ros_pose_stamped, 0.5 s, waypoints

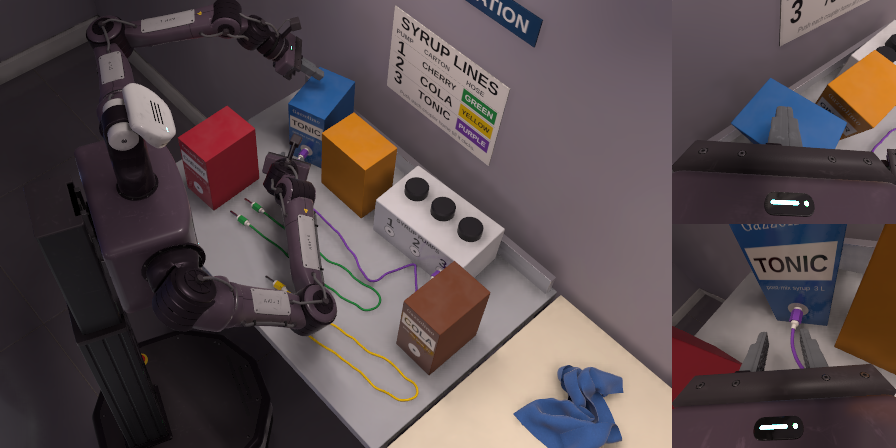R 457 251 96, 38 71 -59, 81 -56 -14, 40. L 577 370 250, 71 -29 -64, -38 -92 -1, 0. Base. Camera 20 -1035 1704, 24 53 -81, 93 -38 2
right_pose: {position: {x: 0.4568, y: 0.2509, z: 0.0964}, orientation: {x: -0.805, y: -0.385, z: -0.365, w: 0.265}}
right_gripper: {position: 0.0404}
left_pose: {position: {x: 0.5767, y: 0.3701, z: 0.2504}, orientation: {x: 0.888, y: -0.177, z: 0.417, w: 0.080}}
left_gripper: {position: 0.0000}
base: {forward: 0.0000, left: 0.0000, turn_left: 0.000}

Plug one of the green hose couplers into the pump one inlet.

right_pose: {position: {x: 0.3987, y: 0.2129, z: 0.0889}, orientation: {x: -0.654, y: -0.615, z: -0.299, w: 0.325}}
left_pose: {position: {x: 0.5767, y: 0.3703, z: 0.2500}, orientation: {x: 0.888, y: -0.177, z: 0.416, w: 0.080}}
left_gripper: {position: 0.0005}
